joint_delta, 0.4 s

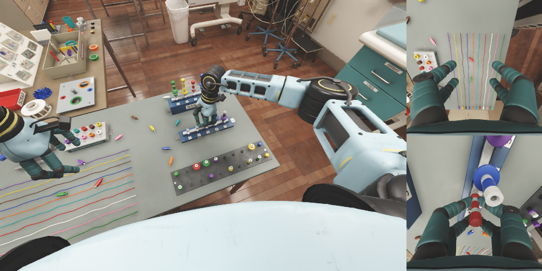R joints 72 29 -88 82 -95 75 26, 486 -74 63, -9 18 -98, -89 -45 0, 4, tips 18 -8 129, 19 12 129, -19 4 130, -19 -5 130. L joints 81 91 -67 139 -79 99 -121, 312 304 253, 0 -1 -100, -98 -19 0, 61, tips 18 38 131, 19 -39 131, -19 -38 131, -19 38 131. Torso joints 776. Base. Head -10 60. Camera 114 -10 609, 49 -9 -87, -17 -98 0

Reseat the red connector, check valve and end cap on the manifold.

R499503502501506501496496t500525485i500463473m500464469r500535471 L502499502498502503500500t500500500i500500500m500500499r500500500 T499 B500500500
